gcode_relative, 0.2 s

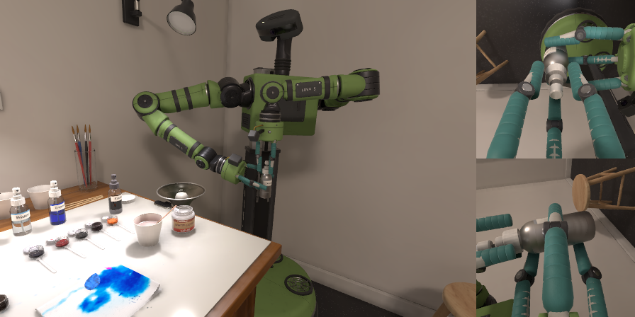R 315 -133 88, 57 78 -25, 27 -47 -84, 50. L 322 -137 144, 1 1 -100, -34 -94 -2, 33. Camera 1050 -419 353, -94 24 -23, 24 97 5

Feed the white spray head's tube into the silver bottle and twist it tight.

T1 G91 G1 X0.0 Y0.0 Z0.0 A0.0 B0.0 C0.0 S12.1
T2 G91 G1 X0.1 Y0.3 Z0.1 A0.0 B0.0 C14.8 S32.6
